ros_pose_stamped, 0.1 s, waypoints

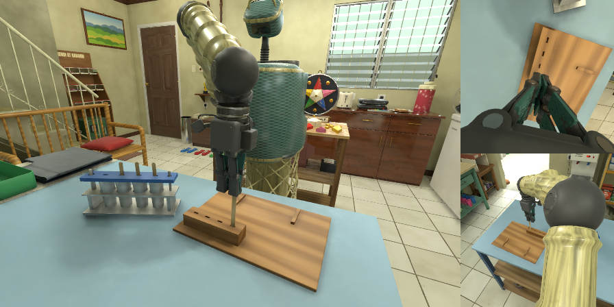R 810 213 141, 0 -4 -100, -100 2 0, 1. Camera 1193 415 363, -84 -44 -32, -47 88 1
pose: {position: {x: 0.8103, y: 0.2126, z: 0.1413}, orientation: {x: 0.699, y: -0.715, z: 0.013, w: 0.013}}
gripper: {position: 0.0007}

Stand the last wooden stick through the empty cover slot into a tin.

pose: {position: {x: 0.8100, y: 0.2136, z: 0.1736}, orientation: {x: 0.699, y: -0.715, z: 0.014, w: 0.012}}
gripper: {position: 0.0000}
